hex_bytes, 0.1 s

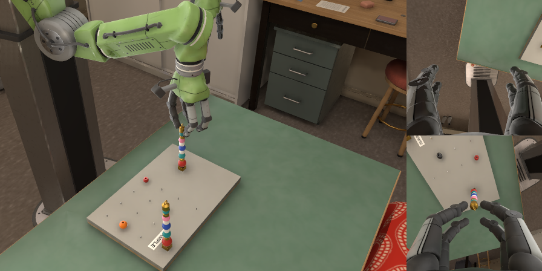R -13 572 735, 0 100 0, -58 0 81, 21, tips 18 -19 147, 18 19 147, -18 19 147, -18 -18 147. L 28 503 1026, 0 100 0, -34 0 -94, 126, tips 18 74 147, 18 -74 147, -18 -74 147, -18 74 147. Base. Camera 726, 2 63 77, 100 -4 0

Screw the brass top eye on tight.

8058327FB7FE800533D49800800800800800800800800800800800800800800800800800800000800800800800800800800800800800800800800800800
